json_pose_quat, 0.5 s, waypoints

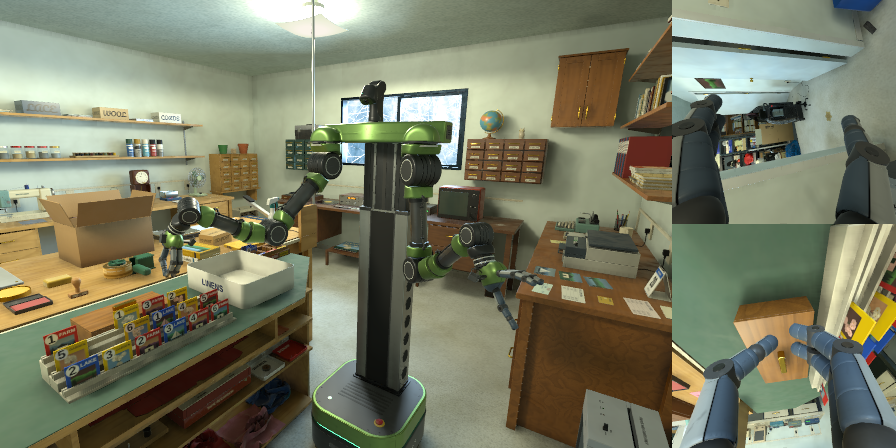R 715 -440 144, 29 7 -95, -2 100 7, 13, tips 0 -15 145, 12 14 147, -12 14 147. L 369 637 196, 55 78 -31, -18 -25 -95, 126, tips 0 75 145, 12 -74 147, -12 -74 147. Base. Camera 1336 721 587, -80 -56 -22, -58 82 1
{"right": {"position": [0.715, -0.440, 0.144], "rotation": [0.147, -0.004, 0.988, 0.037], "gripper": 0.013, "thumb": [0.000, -0.015, 0.145], "index": [0.012, 0.014, 0.147], "middle": [-0.012, 0.014, 0.147]}, "left": {"position": [0.369, 0.637, 0.196], "rotation": [0.560, -0.772, 0.243, -0.176], "gripper": 0.126, "thumb": [0.000, 0.075, 0.145], "index": [0.012, -0.074, 0.147], "middle": [-0.012, -0.074, 0.147]}, "base": [0.000, 0.000, 0.000]}

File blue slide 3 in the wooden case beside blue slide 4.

{"right": {"position": [0.821, -0.329, 0.150], "rotation": [0.158, -0.003, 0.987, 0.042]}, "left": {"rotation": [0.560, -0.772, 0.243, -0.177]}}
